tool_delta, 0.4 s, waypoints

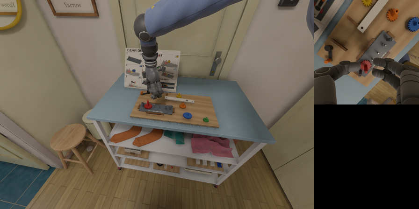R -24 419 566, 4 100 -3, 45 -4 -89, 28, tips 0 -26 159, 15 25 160, -15 24 160. Base. Camera 525, 0 66 75, 100 0 0

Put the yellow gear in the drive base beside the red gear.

R600500508503501449499t500501499i500500500m500500500 B500500500
